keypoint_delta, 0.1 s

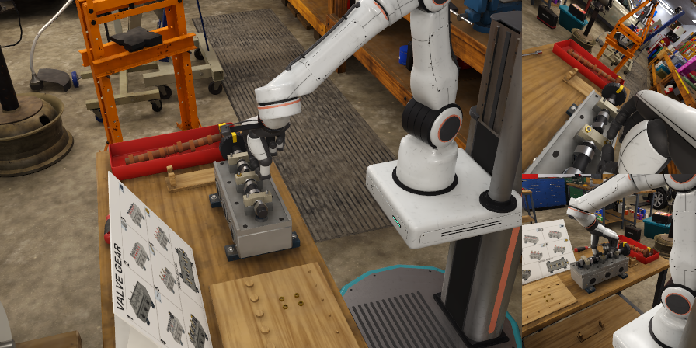R -46 807 1200, 1 100 0, -27 0 96, 2, tips 25 49 154, 26 84 157, 9 62 102, -14 57 93, -31 55 83. Base. Camera 958, -3 56 83, 100 5 0

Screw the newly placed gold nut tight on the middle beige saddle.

R500498502503500507493500492t500500500i500500500m499500502r500500501l501500501 B500500500
